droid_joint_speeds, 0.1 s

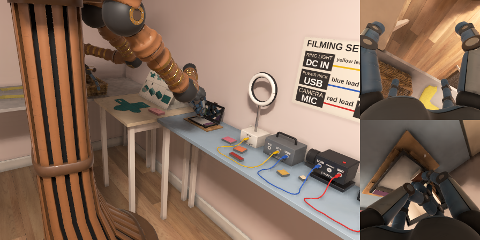R joints -23 46 -46 62 15 -85 53, 696 289 56, 34 4 -94, 93 15 34, 0, tips 0 33 117, 20 -1 182, 0 -6 152, -20 -1 182. L joints 40 57 86 99 -57 -98 -46, 72 831 107, 0 0 -100, 0 -100 0, 195, tips 0 110 179, 110 0 179, 0 -110 179, -110 0 179. Torso joints 383. Camera -146 -1084 599, 43 83 -35, 90 -44 5

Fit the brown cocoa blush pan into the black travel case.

[0.00, -0.02, 0.00, -0.03, -0.01, 0.05, -0.01, 1.00, 0.000, 0.000, 0.000, 0.000, 0.000, 0.000, 0.000, 0.000, 0.000, 0.000, 0.000, 0.000, 0.00, 0.00, 0.00, 0.00, 0.00, 0.00, 0.00, 0.00, 0.000, 0.000, 0.000, 0.000, 0.000, 0.000, 0.000, 0.000, 0.000, 0.000, 0.000, 0.000, 0.000]
